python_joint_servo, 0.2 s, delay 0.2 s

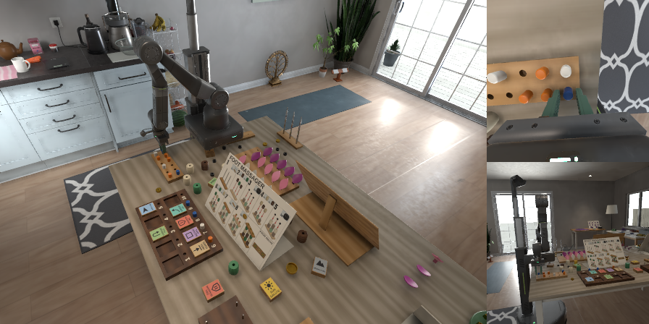R joints 89 53 118 1 9 -1, 3 -324 41, 0 0 -100, -100 -3 0, 31. Torso joints 532. Base. Camera 1301 -629 1042, -63 42 -65, 53 84 3
arm.servo_j([1.547, 0.934, 2.053, 0.016, 0.155, -0.019])
arm.gripper.move(0.031)
torso.move(0.532)
base.move(0.000, 0.000, 0.000)

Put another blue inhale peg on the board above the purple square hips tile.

arm.servo_j([1.547, 0.933, 2.052, 0.018, 0.157, -0.020])
arm.gripper.move(0.000)
